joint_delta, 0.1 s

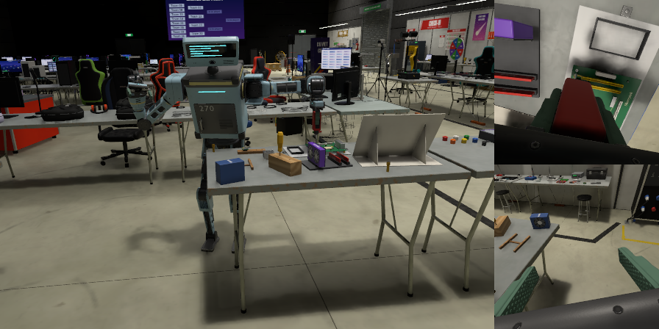R joints 15 46 70 141 -74 88 -15, 319 -388 356, 78 50 -36, 59 -79 18, 110. L joints 112 109 -80 105 -87 97 -79, 281 627 199, 1 0 -100, -97 -25 -1, 42. Torso joints 425. Base. Camera 2381 551 611, -94 -15 -30, -15 99 -2

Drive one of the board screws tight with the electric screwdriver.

R500500501500501500500500 L499501501501499500501490 B500500500
